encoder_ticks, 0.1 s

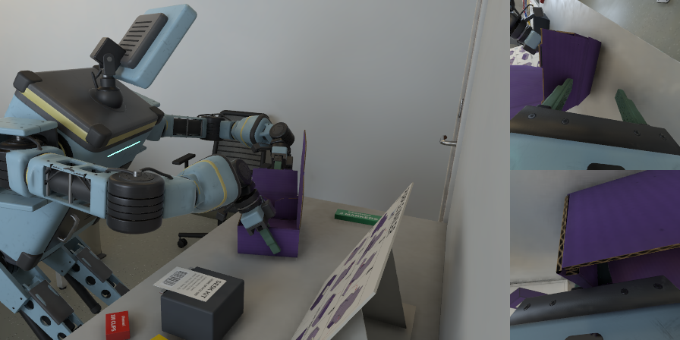R joints 122 24 -96 100 -123 74 -104, 607 -60 26, 53 6 -85, -10 99 0, 9. L joints 103 60 -68 90 125 -69 25, 559 252 74, 6 -77 -64, -6 64 -77, 79. Torso joints 310. Base. Camera 733 -1002 510, -18 94 -29, 98 20 4
3439,2324,960,3189,643,2895,867,9,3223,2733,1275,3071,3465,1260,2336,79,310,0,0,2048

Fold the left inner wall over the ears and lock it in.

3434,2322,955,3193,624,2889,880,8,3210,2727,1279,3074,3475,1277,2331,79,310,0,0,2048
